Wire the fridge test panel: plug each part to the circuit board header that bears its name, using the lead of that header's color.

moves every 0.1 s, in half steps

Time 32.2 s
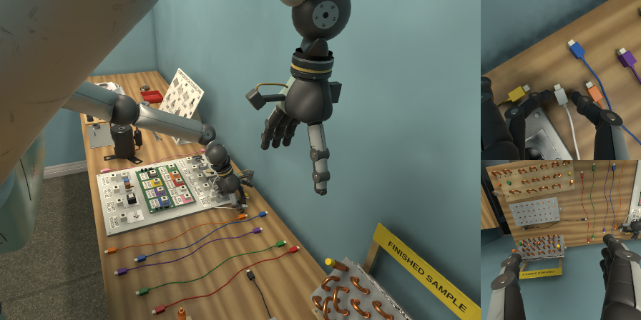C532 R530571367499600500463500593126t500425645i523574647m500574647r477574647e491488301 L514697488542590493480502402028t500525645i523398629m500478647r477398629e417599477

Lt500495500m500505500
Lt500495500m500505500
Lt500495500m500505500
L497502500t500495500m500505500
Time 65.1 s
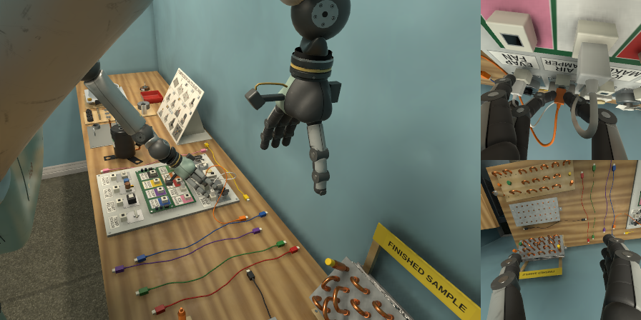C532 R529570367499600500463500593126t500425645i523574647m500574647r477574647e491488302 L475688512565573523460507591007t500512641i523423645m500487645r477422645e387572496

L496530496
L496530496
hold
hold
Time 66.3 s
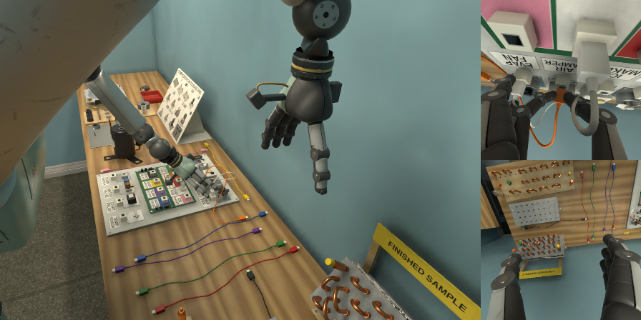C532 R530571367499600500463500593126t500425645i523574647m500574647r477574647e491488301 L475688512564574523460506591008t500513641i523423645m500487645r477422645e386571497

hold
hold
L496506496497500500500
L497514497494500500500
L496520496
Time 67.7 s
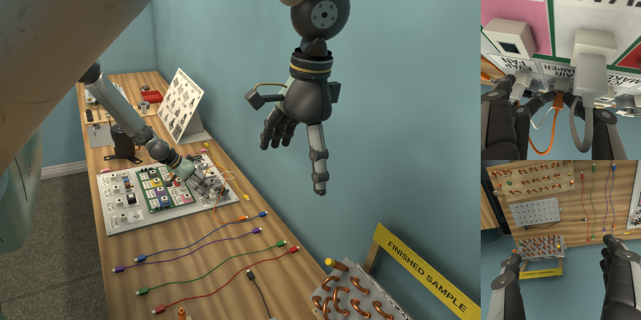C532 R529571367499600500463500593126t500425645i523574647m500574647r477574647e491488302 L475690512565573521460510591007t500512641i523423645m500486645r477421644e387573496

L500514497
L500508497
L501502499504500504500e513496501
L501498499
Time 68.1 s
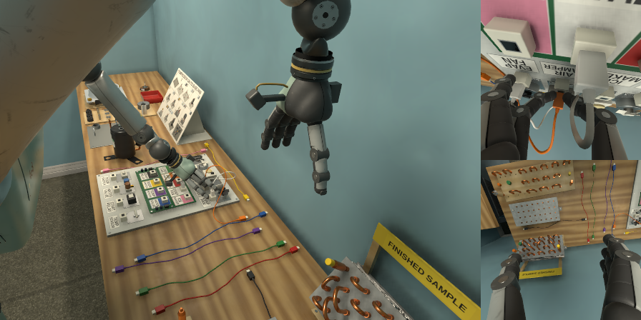C532 R530571367499600500463500593126t500425645i523574647m500574647r477574647e491488302 L475690512564574521460509591007t500512641i523423645m500486645r477421644e387572496

L500496500
L500496500
L500496500
L500496500
hold
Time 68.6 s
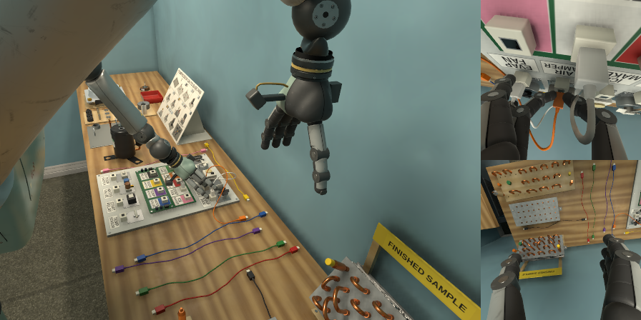C532 R530571367499600500463500593126t500425645i523574647m500574647r477574647e491488301 L475689512563575521460508591007t500512641i523423645m500486646r477421644e387571497

hold
L499484496507500498500
L497472492511500497500
L496468493
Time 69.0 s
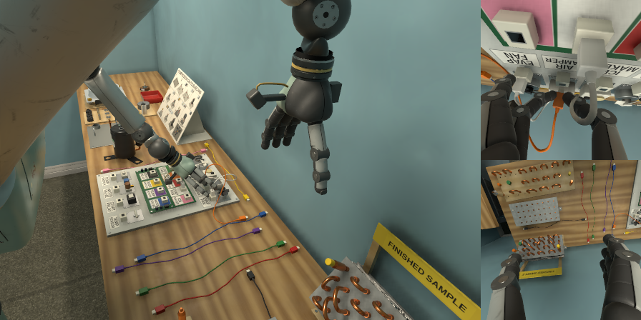C532 R530571367499600500463500593126t500425645i523574647m500574647r477574647e491488301 L475686512564573524460505591007t500512641i523423645m500486646r477422645e386570497

L497468494504500499500t500468480i500502501m500552455r500502501
L499472496t500472484i500505502m500548463r500506502
L499480496t500476488i500506502m500542471r500507503
L500484497t500481492m500535479
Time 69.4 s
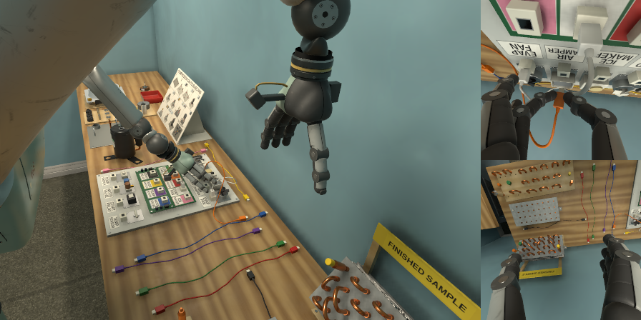C532 R530570367499600500463500593126t500425645i523574647m500574647r477574647e491488301 L475681512564572525460504591008t500513642i523427647m500487646r477428647e382567497

L500490497t500483493i500501500m500532482r500501500
L500494497i500497499r500497499
Li500496499r500495498
hold
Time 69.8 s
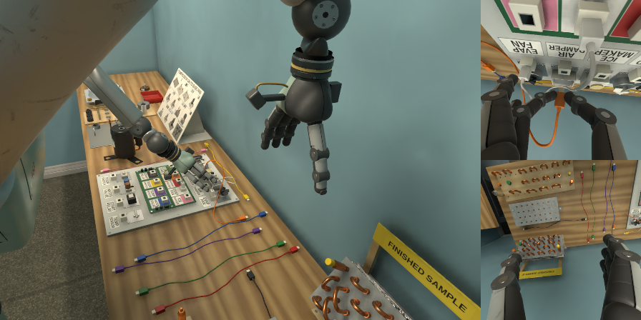C532 R530571367499600500463500593126t500425645i523574647m500574647r477574647e491488301 L475680512564572525460504591009t500514643i523425646m500487646r477425646e381566497

Li500497499r500497499
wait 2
L494476492497500506500
L491456483493500513500
L488448469486500526500t500479490m500534480
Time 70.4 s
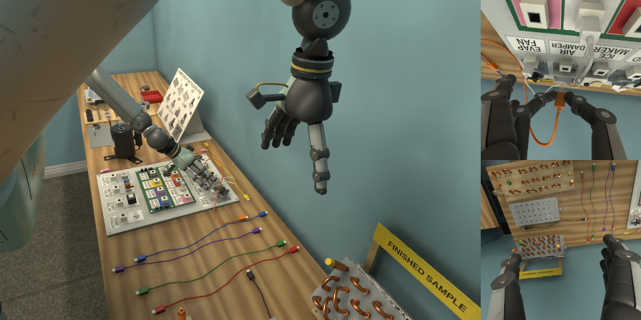C532 R530571367499600500463500593126t500425645i523574647m500574647r477574647e491488301 L474677511562575524459504591009t500514643i523423646m500487646r477423646e378563498

L482456455479502538500
L475462445477502547500t500475487m500540474r500499499
L471472441475500551500t500471483m500545467
L471480438475500551500t500468480m500549461e575484503
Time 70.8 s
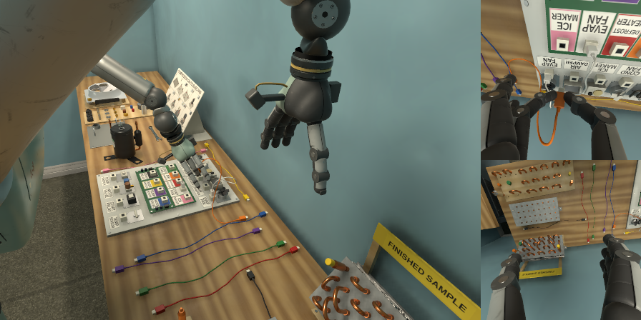C532 R530570367499600500463500593126t500425645i523574647m500574647r477574647e491488301 L470669501539591511459506591009t500513643i523423646m500487646r477423645e382558499

L469486437474500553500t500465476m500552454e592482500
L466492434474500553500t500462472m500554447e603492494
L466496431474500553500t500463473m500554448
L464502426474500553500
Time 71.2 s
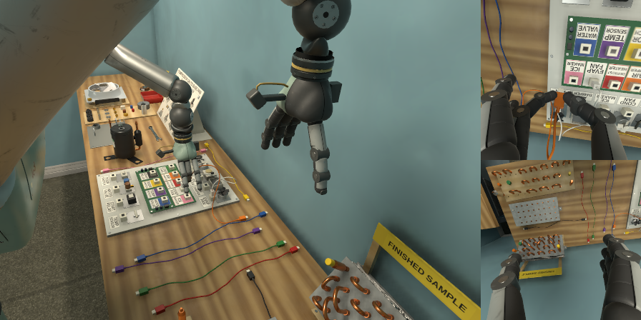C532 R530571367499600500463500593126t500425645i523574647m500574647r477574647e491488301 L462667487503600493456508590008t500512642i523423646m500487646r477422645e400556498

L464508426475500551500m500554447
L465514421474500553500e617522460
L463520420474502553500e624522447
L462528419474502553500e628532432
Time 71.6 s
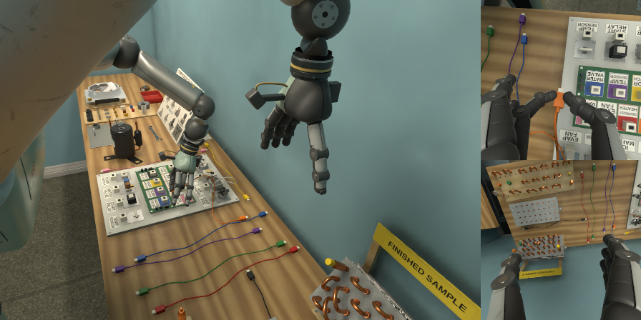C532 R530571367499600500463500593126t500425645i523574647m500574647r477574647e491488301 L454669471466590474453507588008t500512642i523423646m500487646r477422645e423560490

L461538417475500548500t500465475m500553450r500501501e615552422
L459550416481500540500t500469480i500503501m500550459r500504502e596564421
L459562421485502530500t500473485i500505502m500545467r500507503e565572424
L467566440492500514500t500478489i500505502m500539475e536570446
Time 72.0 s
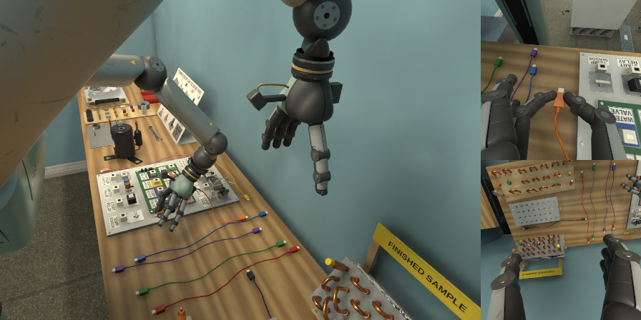C532 R530571367499600500463500593126t500425645i523574647m500574647r477574647e491488301 L445680452438568461452506587008t500513642i523425646m500487646r477425646e442572475

L475568457497500506500t500484493i500503501m500532482r500503501e514562457
L486556478t500481490i500499499m500535479r500499499
L493544487t500482492i500497499m500532482r500497499
L499530496i500496498m500531483r500496498
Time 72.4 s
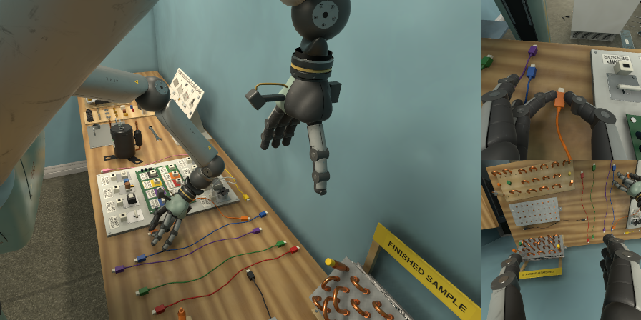C532 R530571367499600500463500593126t500425645i523574647m500574647r477574647e491488301 L441692446436565460452506587009t500514643i523427647m500487646r477428647e444583468

L499522499i500497499r500496499
L499516499i500498499r500497499
L496512499t500480490i500498499m500533480
L497512497t500476487m500538475
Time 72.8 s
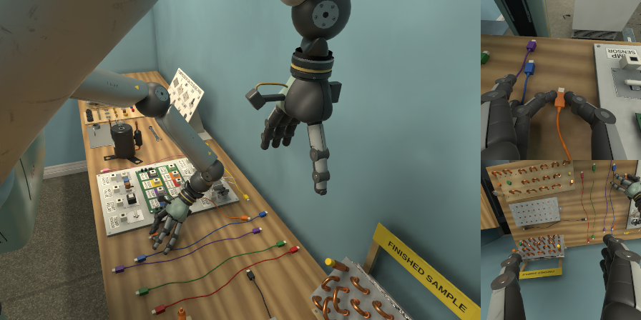C532 R530570367499600500463500593126t500425645i523574647m500574647r477574647e491488301 L441696446437566459452508587009t500514643i523423646m500487646r477423645e444585466

Lt500473485m500543470
Lt500470481m500546464
Lt500467478m500549458
Lt500464475m500552453
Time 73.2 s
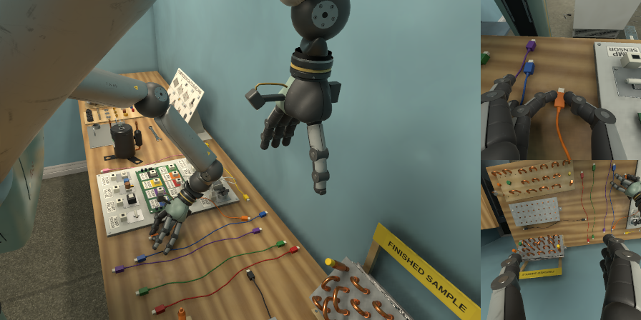C532 R530571367499600500463500593126t500425645i523574647m500574647r477574647e491488302 L441696446437566458452510587008t500513643i523423645m500487646r477422645e444586466

hold
Lt500472483m500544467
L497506497t500490496m500518493
Lt500501500m500500501r500501500
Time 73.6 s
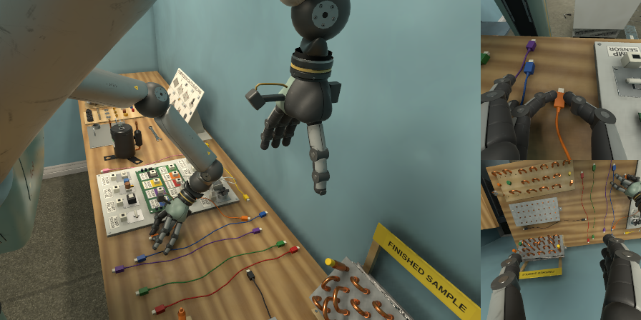C532 R530571367499600500463500593126t500425645i523574647m500574647r477574647e491488302 L441696446437566458452510587009t500513643i523423645m500487646r477422645e444586466

Lm500500499r500501500
Lt500501500m500500499r500501500
Lt500501500r500500501
Lt500503500m500499500r500501501
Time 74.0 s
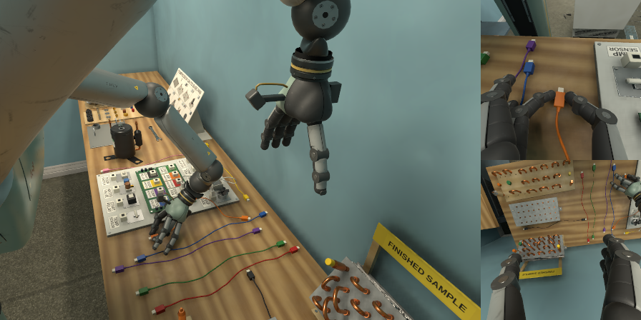C532 R530571367499600500463500593126t500425645i523574647m500574647r477574647e491488302 L441696446437566458452510587013t500515643i523423645m500484647r477421644e444586466

Lt500508501i500492496m500493500r500493497
Lt500512501i500486492m500491499r500490494
Lt500508501i500486492m500493500r500481488
Li500487492m500497500r500485489
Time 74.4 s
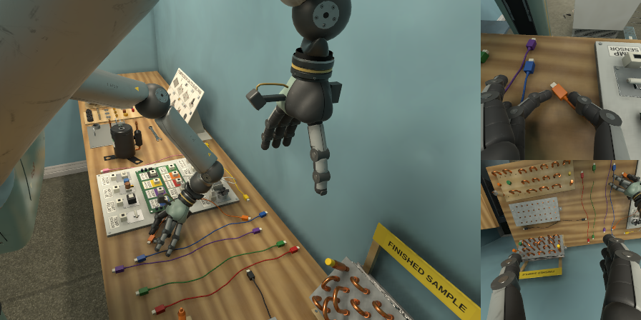C532 R530571367499600500463500593126t500425645i523574647m500574647r477574647e491488301 L442697446437566459452508587027t500522643i523411639m500477646r477409638e444586465

Lt500506502i500490493r500484487
Lt500506502i500492494r500494495
Lt500507502i500493495
Lt500508502i500495496r500501500
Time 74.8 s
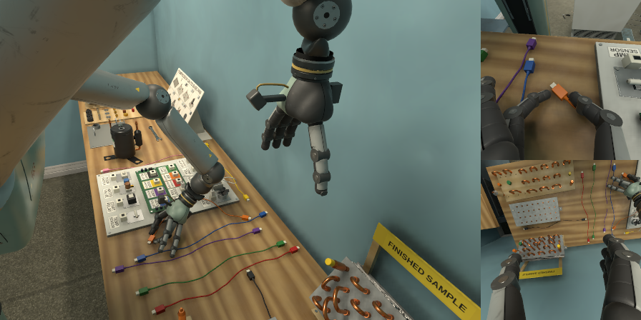C532 R530571367499600500463500593126t500425645i523574647m500574647r477574647e491488301 L442697446436566460452506587029t500523644i523400631m500476646r477397629e445586464

Lr500501501
L496498501t500508502
L496488501t500508503
L496474501
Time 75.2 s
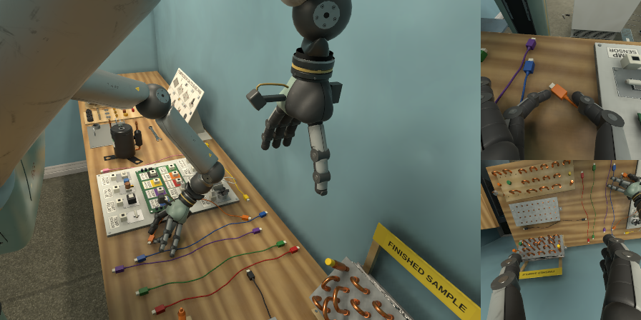C532 R530571367499600500463500593126t500425645i523574647m500574647r477574647e491488301 L441696446436566461452506588034t500529645i523398629m500476646r477397629e445586465

L497462500t500499500
L499458499t500496499
L497464497
L497474497t500496499
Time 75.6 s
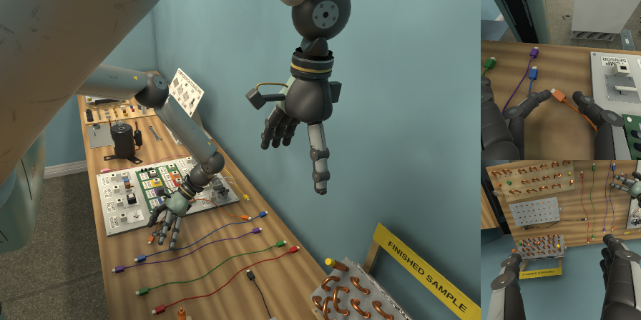C532 R530571367499600500463500593126t500425645i523574647m500574647r477574647e491488301 L441689446436566460452506587034t500528646i523398629m500476646r477398629e442580471

L499482499
L499488499
hold
L497496497
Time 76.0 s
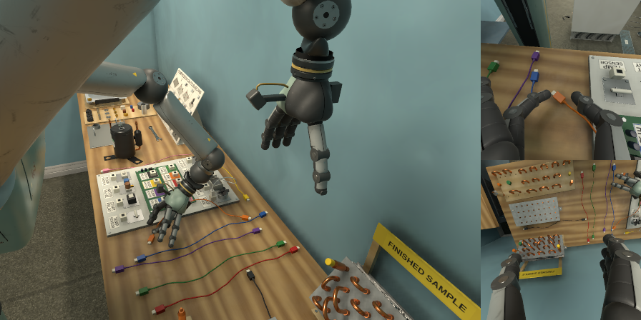C532 R530571367499600500463500593126t500425645i523574647m500574647r477574647e491488301 L441686446436566460452506587031t500526645i523398629m500476646r477398629e442578472

hold
hold
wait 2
L511480508
L527460518500498500500
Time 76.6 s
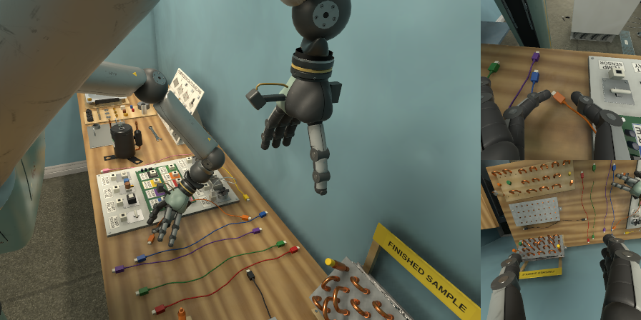C532 R530571367499600500463500593126t500425645i523574647m500574647r477574647e491488301 L442685447436566460452506587031t500526645i523398629m500476646r477398629e442577472

L539442523500490500500e518460498
L539440526500480500500e509458508
L524456521500464500500e479476530
L502484507499452501500
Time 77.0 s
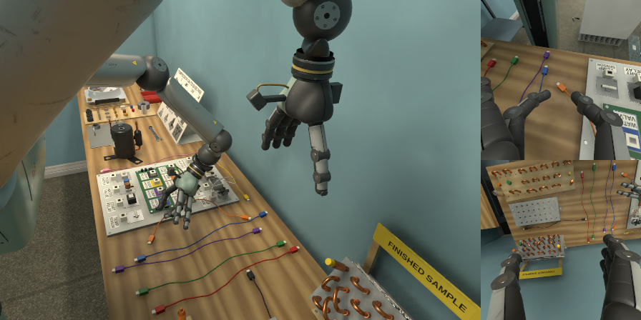C532 R530571367499600500463500593126t500425645i523574647m500574647r477574647e491488301 L450674452443566451439506579031t500526645i523398629m500476646r477398629e441569476

L482506496496446501500
L470522491497442500500
L464530485499444501500
L466532484499448501500
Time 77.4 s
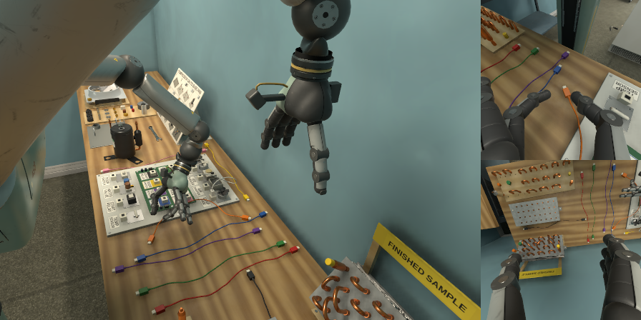C532 R530571367499600500463500593126t500425645i523574647m500574647r477574647e491488301 L446678450467564431412506548031t500526645i523398629m500476646r477398629e419574489

L470530482499456499500
L476526485500464500500
L483518489500474500500
L489510492499484499500
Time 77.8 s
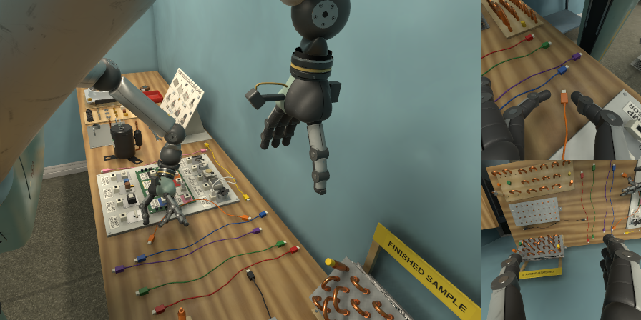C532 R530571367499600500463500593126t500425645i523574647m500574647r477574647e491488301 L441684447487564424403506522031t500526645i523398629m500476646r477398629e401578493

L493506496501492499500
L496504496500496500500
L499500496500496500500
L499500496
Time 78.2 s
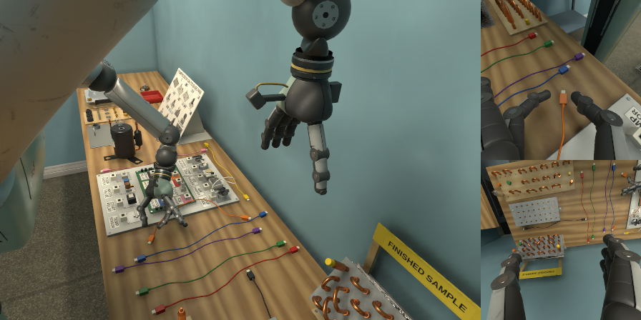C532 R530571367499600500463500593126t500425645i523574647m500574647r477574647e491488301 L440685446490564424402506517031t500526645i523398629m500476646r477398629e398578493

hold
L497498497
hold
hold
L496514496500496500500
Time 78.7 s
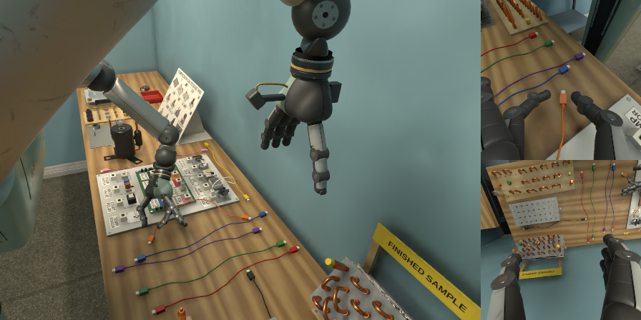C532 R530571367499600500463500593126t500425645i523574647m500574647r477574647e491488301 L440685446491564424402506517031t500526645i523398629m500476646r477398629e398578494

L494530494500492500500
L493538493500490500500
L494538494500490500500
L496534496
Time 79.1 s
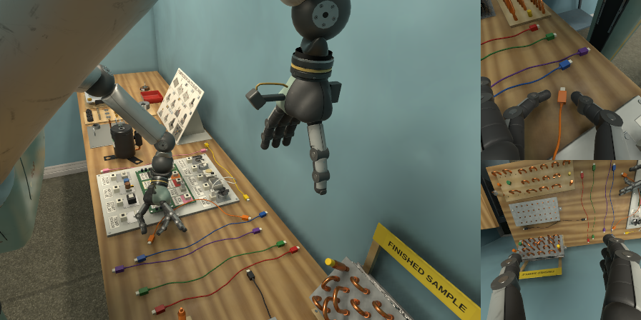C532 R530571367499600500463500593126t500425645i523574647m500574647r477574647e491488301 L439693446495564423401506511031t500526645i523398629m500476646r477398629e397583492

L497526497
L500518497
L500514497
L499508496
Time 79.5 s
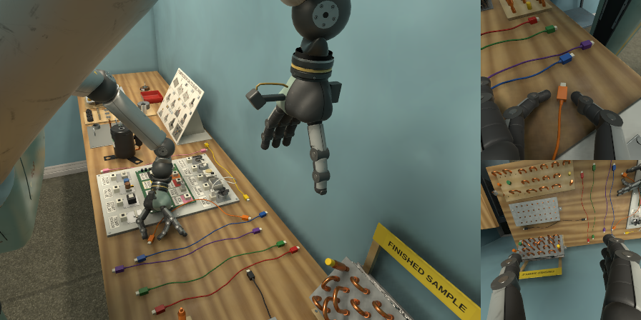C532 R530571367499600500463500593126t500425645i523574647m500574647r477574647e491488301 L439697446496564423401506510031t500525645i523398629m500476646r477398629e399586490

hold
Lt500501500
hold
Lt500499500m500501500
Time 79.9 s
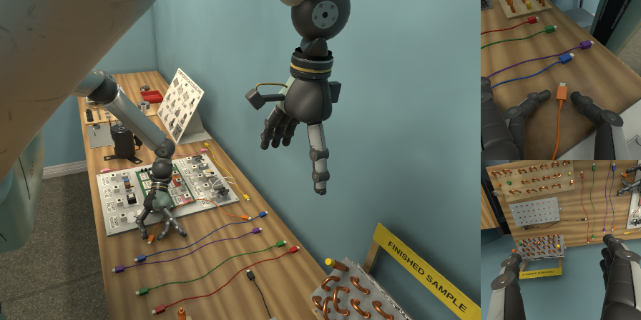C532 R530571367499600500463500593126t500425645i523574647m500574647r477574647e491488302 L439698446496564423401505510031t500525644i523398629m500476646r477398629e399586490

Lt500496500m500505500
Lt500492501m500508501
Lt500490500m500510500
Lt500497500m500501499
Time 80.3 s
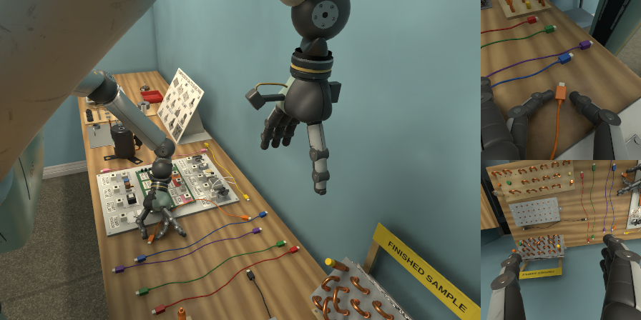C532 R530571367499600500463500593126t500425645i523574647m500574647r477574647e491488302 L438698446495564423401505510021t500522645i523398629m500483647r477398629e399586490

L503504497t500487495i500503502m500519492r500501501
Lt500472486i500506505m500539476r500504503
Lt500460474i500506505m500551456r500506505
Lt500458471i500506505m500549453r500506505
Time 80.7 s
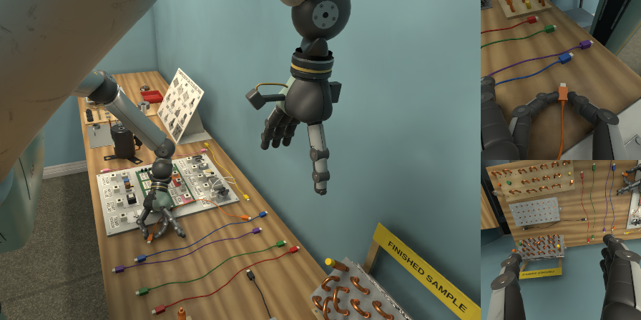C532 R530571367499600500463500593126t500425645i523574647m500574647r477574647e491488302 L439698446495564423401505510009t500518643i523402633m500491643r477401632e399586490

Li500506505r500506505
Li500507505r500506505
Lt500460472i500507504m500549453r500506505
Li500507504r500508506
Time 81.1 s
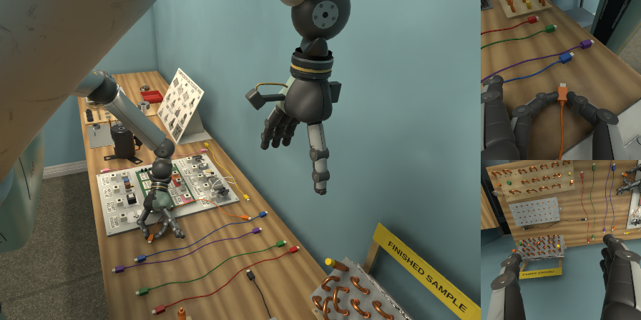C532 R530571367499600500463500593126t500425645i523574647m500574647r477574647e491488302 L439698446496564423401506510008t500517643i523410639m500491643r477404635e399586490

Li500507504
Li500507504
Li500507504
hold
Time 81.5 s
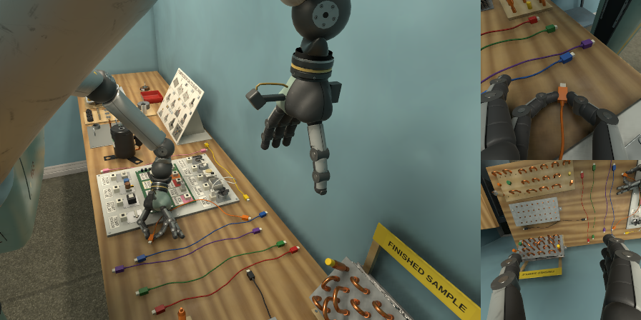C532 R530571367499600500463500593126t500425645i523574647m500574647r477574647e491488302 L439698446497564423401507510008t500516643i523418643m500491643r477406637e398586490

Li500504502
hold
hold
L499478499501500501500
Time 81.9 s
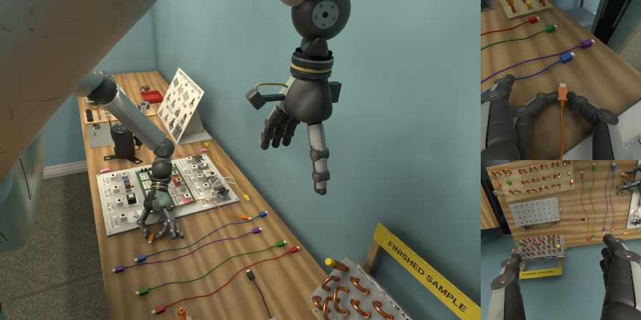C532 R530571367499600500463500593126t500425645i523574647m500574647r477574647e491488302 L439698446497564423401507510008t500516643i523422645m500490643r477407637e398586490

L500450503504500501500
L507426513516506498500t500462474i500501500m500548456r500503502
L512412522528512497500t500466480i500504501m500544465r500503502
L517412534540518494500t500470484i500506502m500539473r500504503
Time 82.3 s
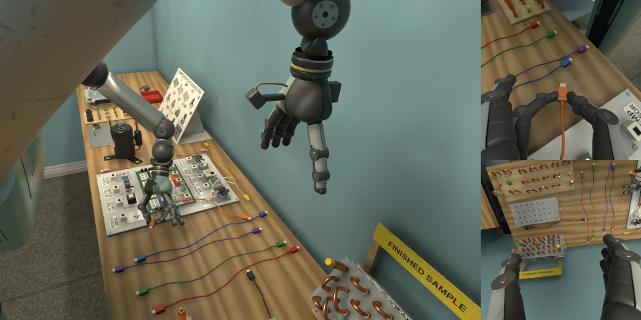C532 R530571367499600500463500593126t500425645i523574647m500574647r477574647e491488301 L441682450494575434402507517008t500517643i523424646m500490644r477412641e392575495

L523422542545522491500t500474487m500534478r500503502
L529434548547524489500t500470484i500501500m500539472r500501500
L530446552548526488500t500467480i500498499m500544464r500498499
L530456552545526485500t500463476i500496499m500547458e514466505
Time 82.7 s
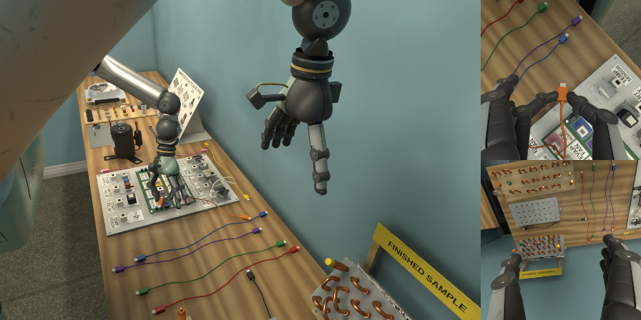C532 R530571367499600500463500593126t500425645i523574647m500574647r477574647e491488301 L447670460492592461406507534008t500517643i523427646m500490644r477416643e389565498

L529462553545526482500t500460472m500550451
L528468555544526481500t500462475m500549455
L528474555542528480500t500466479i500501500m500545463r500499499
L529482556542528477500t500471484i500504501m500540471r500501500
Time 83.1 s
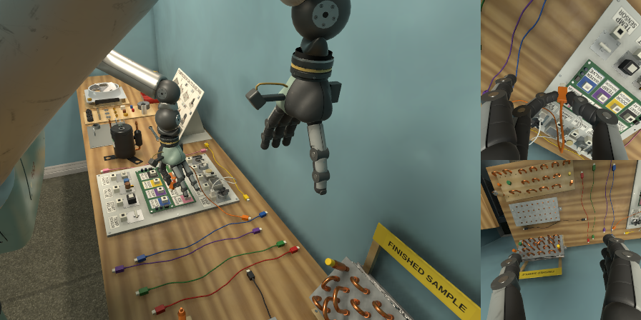C532 R530571367499600500463500593126t500425645i523574647m500574647r477574647e491488301 L454663475503600496418505556008t500516643i523424646m500490644r477414642e389560499

L531486558541528475500t500476488i500504502m500534478
L532492559538530473500t500479491i500502501m500530483r500498499
L533498560535530470500i500499500m500530482r500495497
L533504563533532468500t500474487i500497499m500536476r500494496
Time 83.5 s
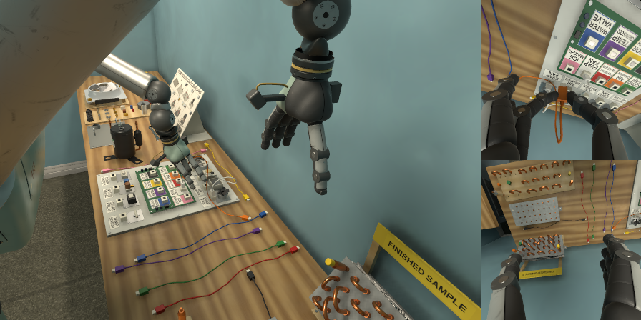C532 R530571367499600500463500593126t500425645i523574647m500574647r477574647e491488301 L462662489525595520433502574009t500517644i523426647m500490644r477416643e383559499

L532512565532532467500t500470483m500540470
L534526569528532468500t500466479i500497499m500544463r500496497
L534538572522532474500t500463476i500498499m500548457
L531550560512526484500t500460472m500550450
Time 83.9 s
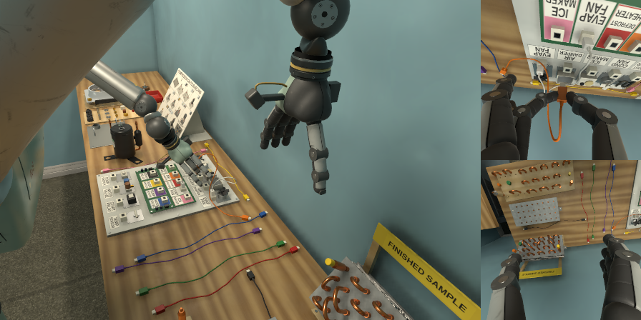C532 R530570367499600500463500593126t500425645i523574647m500574647r477574647e491488301 L469668505548583528452498588008t500516643i523423646m500490644r477417643e374561498

L523558542504516493500t500461472
L513550521501508499500e535518501
L506532506t500461473
L501518499t500463475m500550453
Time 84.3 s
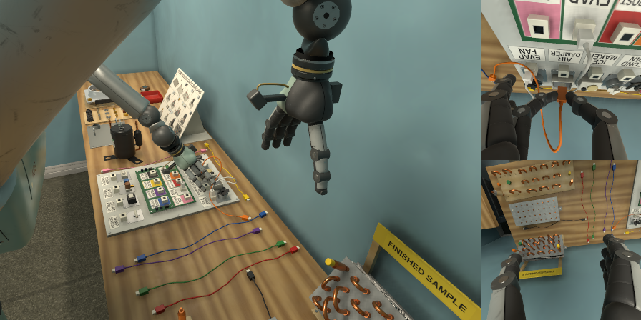C532 R530571367499600500463500593126t500425645i523574647m500574647r477574647e491488301 L473678509550583526457497590008t500515643i523423645m500490644r477417643e380565498

L497510497t500467480i500503501m500546462r500497498
L497504497t500472485i500506502m500541470r500499499
Lt500477489m500535477
Lt500482493m500528484r500497498
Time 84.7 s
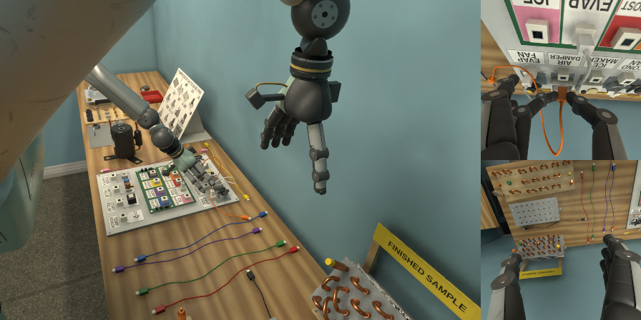C532 R530571367499600500463500593126t500425645i523574647m500574647r477574647e491488301 L472679509550582526457498590009t500516643i523428647m500490644r477420645e381565498

L501498499t500482492i500499500r500494496
Li500497499r500493496
Li500496498r500492495
hold
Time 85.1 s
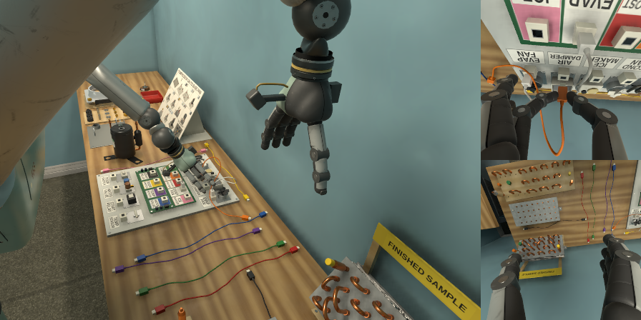C532 R530571367499600500463500593126t500425645i523574647m500574647r477574647e491488301 L473679509550583526457498590009t500517644i523425646m500490644r477416643e381566498

hold
hold
hold
L499508499496500507500
L500516503492500514500
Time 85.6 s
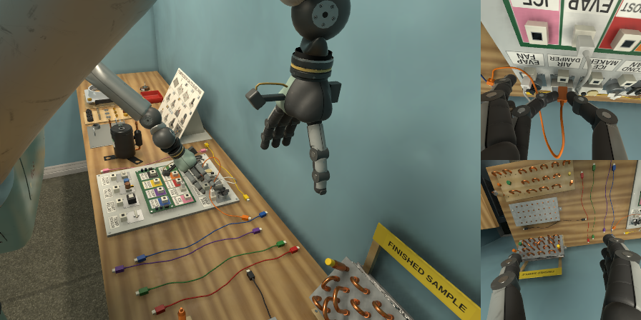C532 R530571367499600500463500593126t500425645i523574647m500574647r477574647e491488301 L472681509547585524457498590009t500517644i523424645m500490644r477416643e382566498

L509518506490500516500t500479490i500499500
L514516508492500514500
L517510508
L518500507
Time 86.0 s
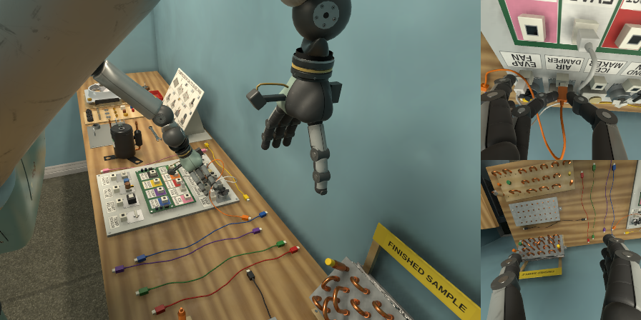C532 R530571367499600500463500593126t500425645i523574647m500574647r477574647e491488301 L475684512540589520457499590009t500517644i523423645m500490644r477416643e389567497

L511498503
L503500500500500500500
L499502499
L499504499
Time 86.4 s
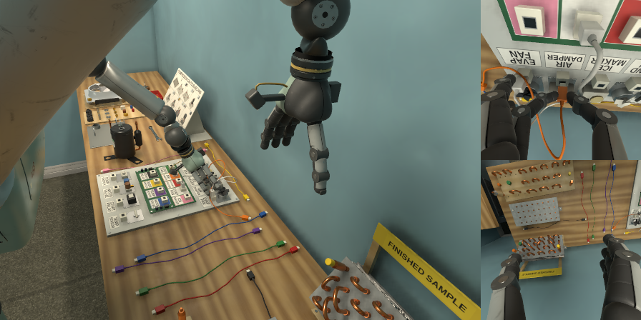C532 R530571367499600500463500593126t500425645i523574647m500574647r477574647e491488301 L477685512540589520457499590009t500517644i523423645m500490644r477416643e391568497

L499506499
L499506496
L499506496501500499500
L496510496501500493500t500475488m500534479
